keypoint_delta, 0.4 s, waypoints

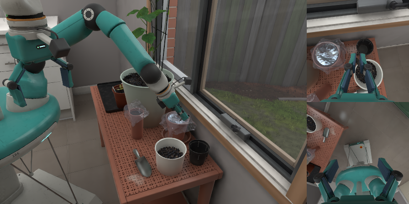R -226 222 410, 0 100 0, -58 0 -82, 96. L 130 478 726, 58 81 10, 17 0 -98, 9. Camera 702, 1 50 87, 100 -2 0

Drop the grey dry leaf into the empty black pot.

R500500500499500500499500500 L546568476510490500516490483
